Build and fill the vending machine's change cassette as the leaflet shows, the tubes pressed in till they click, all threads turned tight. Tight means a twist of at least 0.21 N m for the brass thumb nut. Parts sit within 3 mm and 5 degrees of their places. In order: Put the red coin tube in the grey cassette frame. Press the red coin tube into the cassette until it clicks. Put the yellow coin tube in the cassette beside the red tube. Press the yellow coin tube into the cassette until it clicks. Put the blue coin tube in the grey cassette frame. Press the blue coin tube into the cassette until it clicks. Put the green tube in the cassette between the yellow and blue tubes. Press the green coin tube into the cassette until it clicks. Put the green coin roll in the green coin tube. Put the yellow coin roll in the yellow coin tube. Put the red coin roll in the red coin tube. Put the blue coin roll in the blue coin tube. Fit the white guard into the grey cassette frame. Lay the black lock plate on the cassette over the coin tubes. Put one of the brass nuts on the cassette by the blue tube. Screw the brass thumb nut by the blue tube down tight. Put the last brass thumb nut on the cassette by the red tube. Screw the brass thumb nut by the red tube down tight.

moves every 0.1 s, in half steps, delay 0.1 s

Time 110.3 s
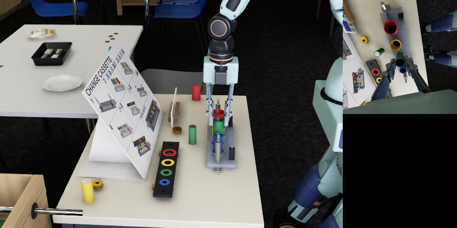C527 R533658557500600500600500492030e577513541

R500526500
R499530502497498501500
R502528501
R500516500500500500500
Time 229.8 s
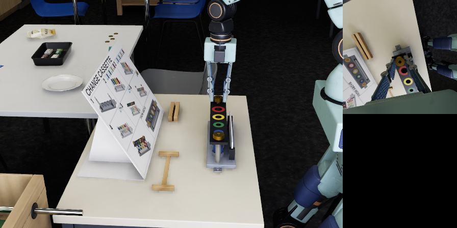C527 R536656594500600500597500476028e578516561

R500500500498612499500
R500500500499610497500
R500500500499610497500
R499500502499612497500
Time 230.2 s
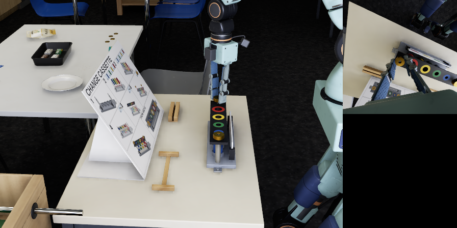C527 R536656594499600499547500412028e575517556

R499500502498612499500
R501498503500612500500
R501498503500612500500e475510467
R501498503500610500500
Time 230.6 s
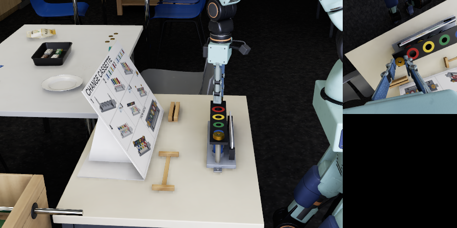C527 R536656594500600500465500406028e570518551

R501498503500612500500
R501498503500612500500
R501498503500610500500
R501498503500610500500
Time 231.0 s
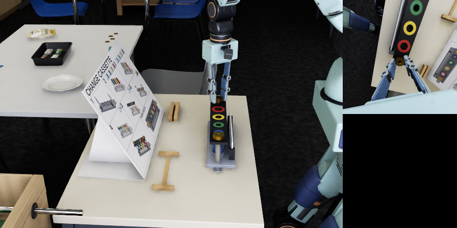C527 R536656594500600499407500463028e565521544

R501498503500610500500
R501498503500612500500e470522464
R501498503500612500500
R501498503501612498500
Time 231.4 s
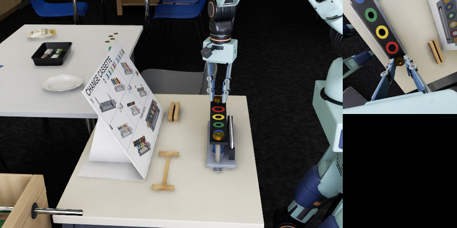C527 R536656594500600499410500544028e560524537

R501498503501612498500
R501498503501608498500
R501498503501594498500
R502498501500572500500e478526475
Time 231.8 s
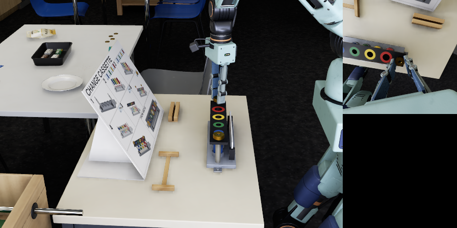C527 R536656594500600499473500596028e554530530

R502498501500542500500
hold
hold
hold
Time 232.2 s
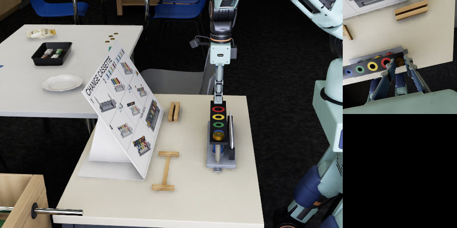C527 R536656594500600500507500600028e551533526

R502498501498500499510
R502498501498500499509
hold
R500500500
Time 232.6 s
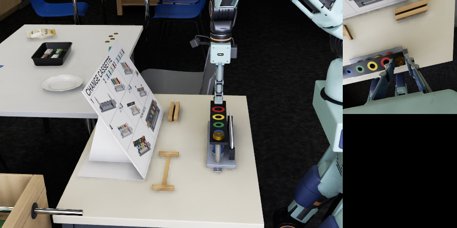C527 R536656594500600499507501600038e551533526

R500500500500484500500
R500500500500456500500
R500500500500428500500
R500500500502404501500
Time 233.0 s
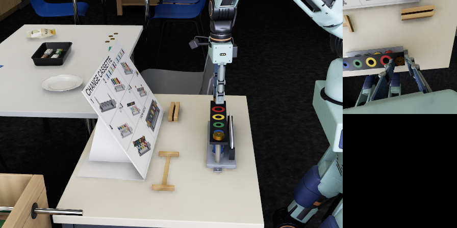C527 R536656594500600499485501599038e552532528

R500500500502394501500
R501500498500390500500
R500500500500388500500
R500498500500388500500
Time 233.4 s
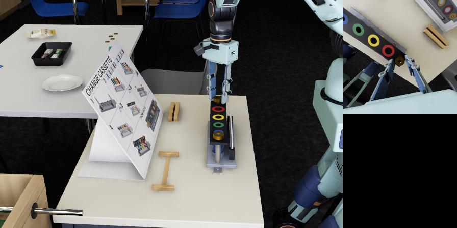C527 R536656594500600499419500558038e558526535

R500498500500390500500e523482528
R500500500500388500500
R500500500500388500500
R500500500500390500500
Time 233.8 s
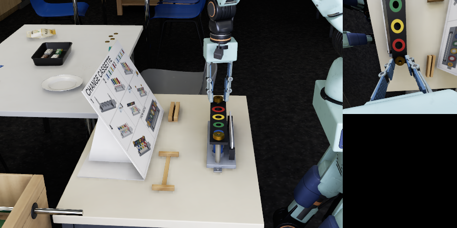C527 R536656594500600499402500478038e563522542

R500500500500390500500
R500500500500390500500
R500500500500390500500
R500500500500388500500
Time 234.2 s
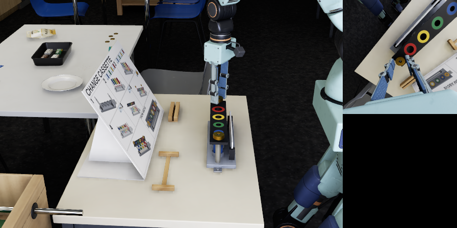C527 R536656594500600500451500413038e569519548

R500500500500392500500
R500500500500390500500e519496522
R500500500500390500500
R500500500500388500500
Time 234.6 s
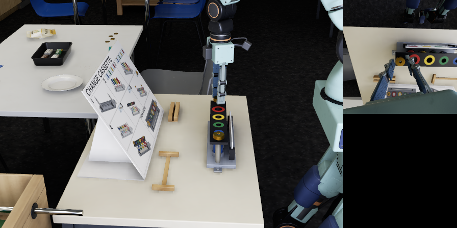C527 R536656594500600500531500405038e573517554

R500500500500388500500
R500500500499390502500
R500500500499390502500
R500500500500390500500
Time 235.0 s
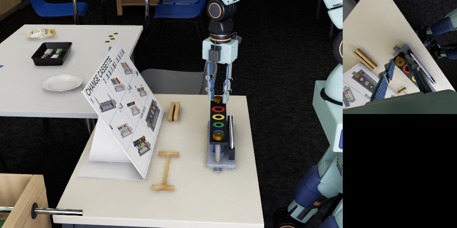C527 R536656594500600499592500460038e578517560

R500500500500390500500e512500517
R500500500500388500500
R500500500500398500500
R500500500500414500500
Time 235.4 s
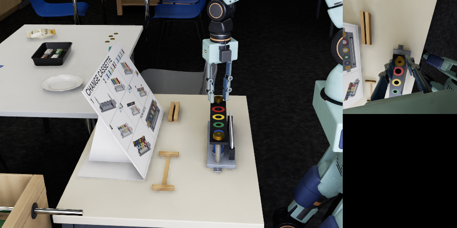C527 R536656594500600499591500541038e581517564

R500500500500444500500
R500500500500476500500
hold
hold
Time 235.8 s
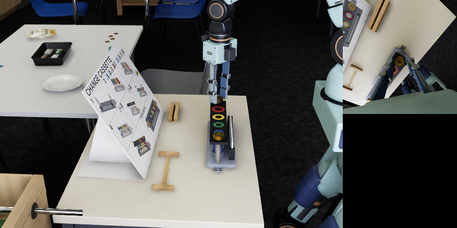C527 R536656594501600499572500570038e583517567

R500500500499500502482
hold
hold
hold
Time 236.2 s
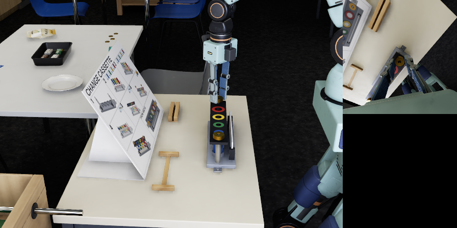C527 R536656594500600499571501570029e583517568

hold
hold
hold
hold
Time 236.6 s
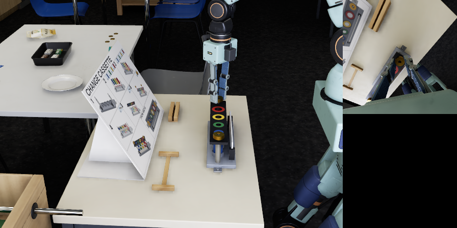C527 R536656594500600499572501570029e583517568

R502500501501516498500
R502500501501544498500
R502500501501574498500
R502500501501596498500
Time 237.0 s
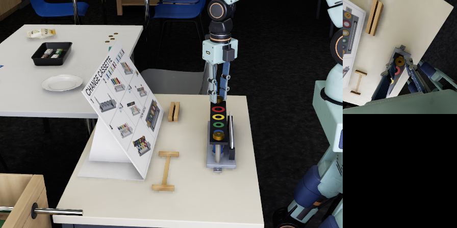C527 R536656594500600499585501552028e583517567

R502500501501606498500
R502500501501610498500
R502500501498612499500
R502500501498612499500
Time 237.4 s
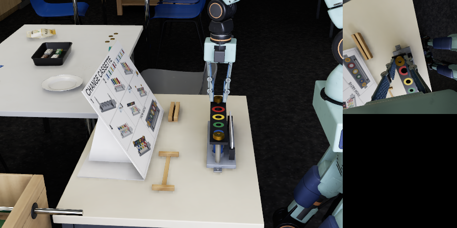C527 R536656594500600499597500475028e579517562

R502500501499610497500
R500498500501612498500
R500498500499612497500
R499498502499610497500
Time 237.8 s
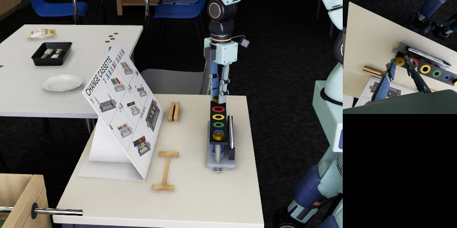C527 R536656594499600500546500411028e576517557

R501498503498612499500
R501498503500610500500
R501498503500612500500
R501498503498612499500
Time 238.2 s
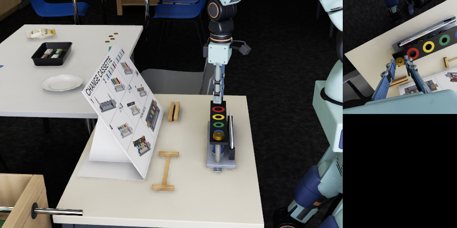C527 R536656594500600499466499406028e572518552

R501498503498612499500e473510468
R501498503500612500500
R501498503501610498500
R501498503500610500500
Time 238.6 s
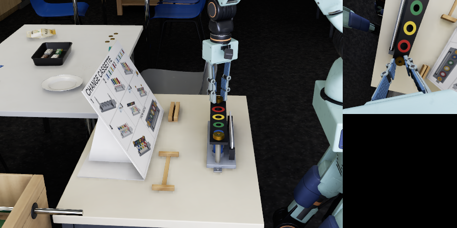C527 R536656594500600499407500463028e566520545

R501498503500612500500
R501498503501612498500
R501498503501612498500
R501498503501610498500
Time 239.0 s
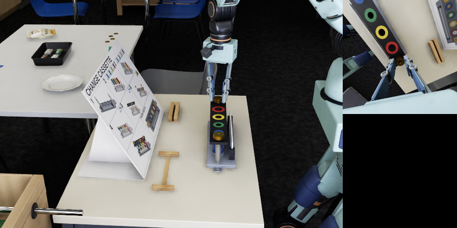C527 R536656594500600499411500545028e561523539

R501498503501610498500e467528461
R501498503501610498500
R501498503501600498500
R502498501501584498500
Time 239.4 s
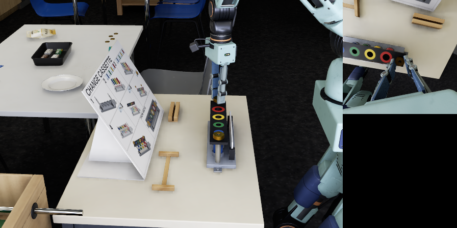C527 R536656594500600499472501596028e555528531

R502498501500558500500
R502498501500528500500
hold
hold
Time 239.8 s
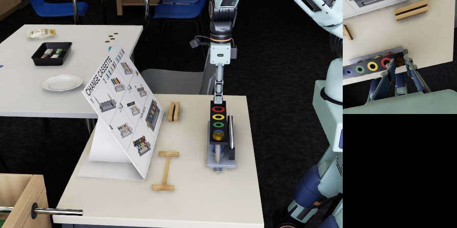C527 R536656594500600500507500600028e552532528

R502498501500498500510
R502498501500498500509
R502498501
hold
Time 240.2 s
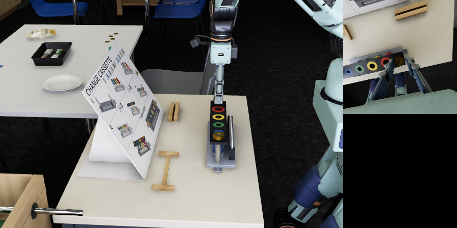C527 R536656594499600500507500600038e552531528

R500500500499496497500
R500500500498472499500
R498500499500442500500e511488514
R500500500502416501500
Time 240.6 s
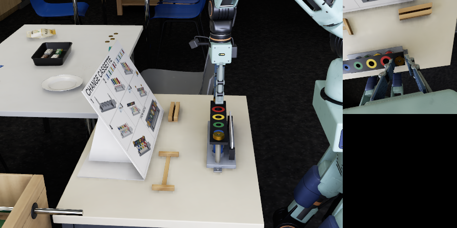C527 R536656594500600499492501600038e553531529

R500500500500398500500
R500500500500390500500
R500500500500388500500
R500500500500390500500
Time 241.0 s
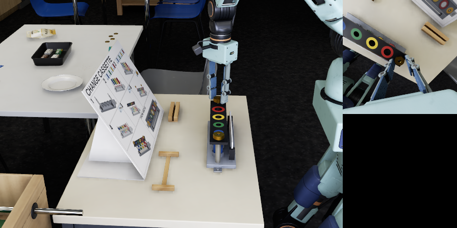C527 R536656594500600500424500566038e558526535

R500500500500392500500e524482529
R500500500500388500500
R500498500500388500500
R500498500499390502500
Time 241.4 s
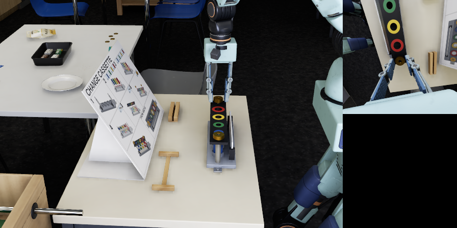C527 R536656594501600500401500489038e563522542

R500500500499390502500
R500500500500388500500
R500500500500388500500
R500500500500388500500e517494521
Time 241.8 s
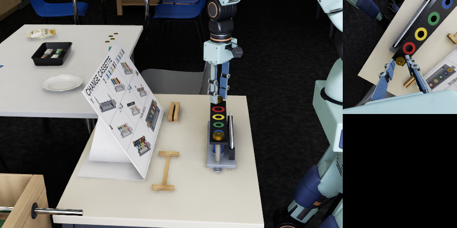C527 R536656594500600499442500418038e569519549

R500500500500390500500
R500500500500390500500
R500500500500390500500
R500500500500390500500
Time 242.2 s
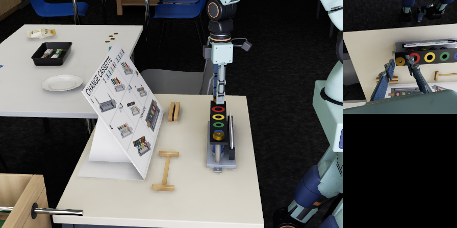C527 R536656594500600499522499402038e573517554

R500500500500390500500
R500500500500390500500
R500500500499388502500
R500500500499388502500
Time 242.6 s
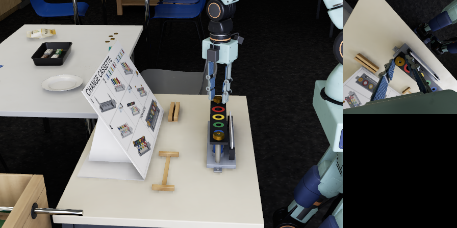C527 R536656594501600499587499451038e577517560

R500500500500390500500
R500500500502390501500
R500500500500392500500
R500500500500408500500e513500515
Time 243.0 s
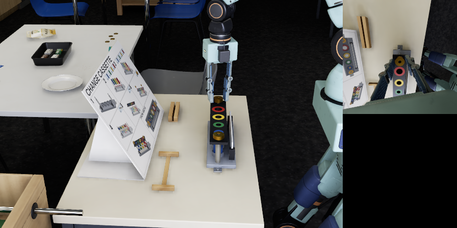C527 R536656594500600500595500532038e581517565

R500500500499428502500
R501500498499458502500
hold
hold
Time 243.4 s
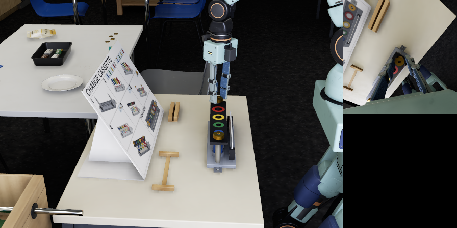C527 R536656594500600499571501570038e584517568

R500500500500502500482
hold
hold
hold
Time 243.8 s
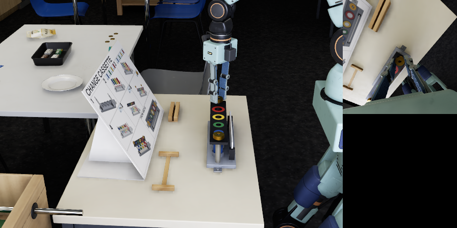C527 R536656594500600499572501570029e584517568

hold
hold
R502500501500504500500
R502500501500530500500
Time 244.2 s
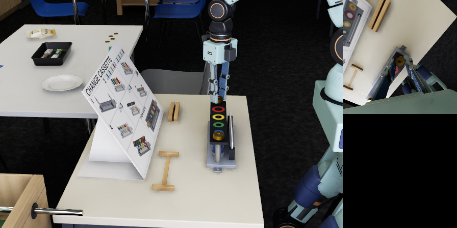C527 R536656594500600499572501569028e584517568

R502500501501558498500
R502500501501586498500
R502500501498602499500
R501500503498608499500
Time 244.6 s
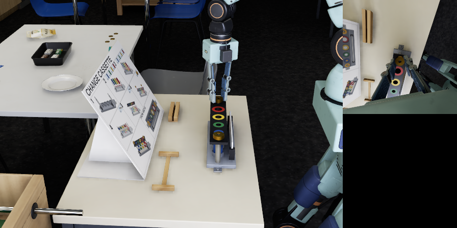C527 R536656594500600499596500527028e582517566

R502500501501612498500
R502500501501612498500
R502500501501612498500
R501500503499612497500
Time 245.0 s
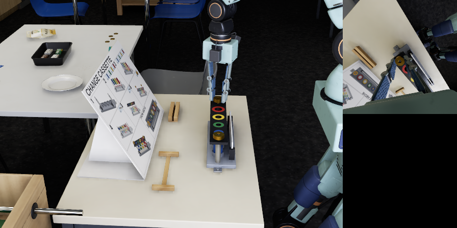C527 R536656594499600499585500447028e579517561

R501500503498612499500
R501500503500612500500
R501500503501612498500
R501500503499612497500
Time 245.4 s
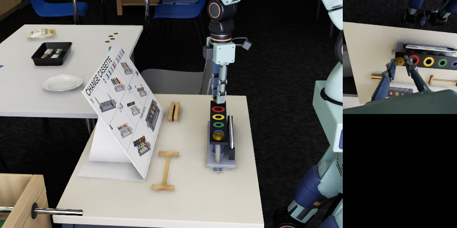C527 R536656594499600499517500402028e575517556

R501500503498612499500
R501500503500612500500
R501498503500612500500e474508466
R501498503500612500500
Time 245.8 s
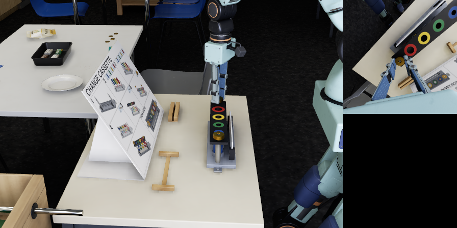C527 R536656594500600499438499422028e571518551

R501498503500610500500
R501498503501612498500
R501498503501612498500
R501498503500612500500
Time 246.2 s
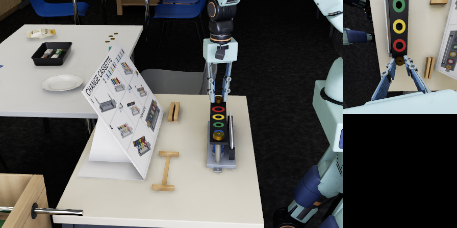C527 R536656594500600499400500494028e565520544

R501498503500610500500
R501498503501610498500
R501498503501612498500
R501498503501610498500e467528461
